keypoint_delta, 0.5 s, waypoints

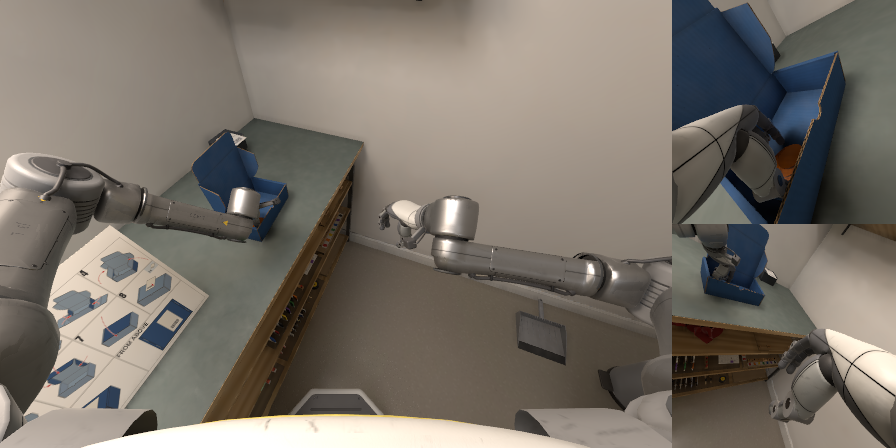R 155 551 415, -4 100 8, -43 -9 90, 51, tips 13 17 134, 25 84 135, 7 85 135, -11 43 71. L -290 683 568, 0 100 1, 53 1 -85, 40, tips 12 -12 134, 16 -90 135, 7 -47 78, -11 -43 70. Base. Head 0 50. Camera 701, 0 77 63, 100 0 0

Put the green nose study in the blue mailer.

R500500500502501496498500504t499500500i500500500m500500500r500500500 L502428491487499519511499481t500498500i500504500m500500503r500499502 B500500500
